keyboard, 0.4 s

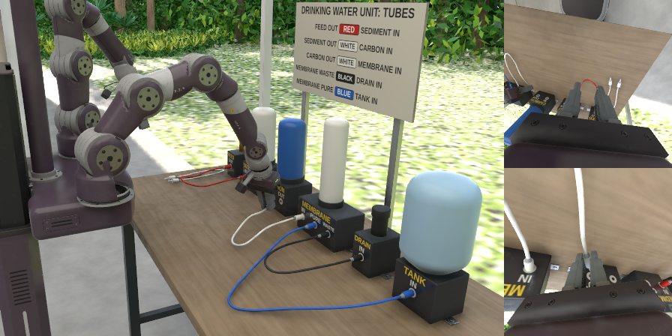R 60 580 1367, 20 93 30, -84 1 54, 14. L -357 385 1574, 29 95 -8, -41 20 89, 28. Base. Camera 636, 1 32 95, 100 -2 0

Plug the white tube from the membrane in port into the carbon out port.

R> d1 r22 s27 k2 e22 j2 x14
